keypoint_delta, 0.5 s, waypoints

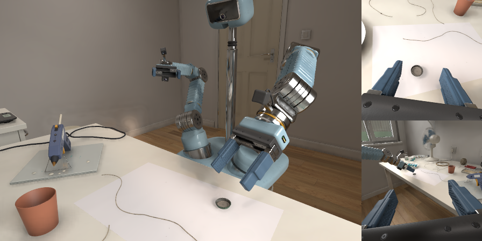R -62 68 946, 10 8 -99, -98 -14 -11, 94. L 92 224 386, -67 61 -42, -53 0 85, 70. Camera 1033, -1 28 96, 100 4 0

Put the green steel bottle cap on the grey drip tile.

R500500500500500500500500500 L494500494503503496506502498
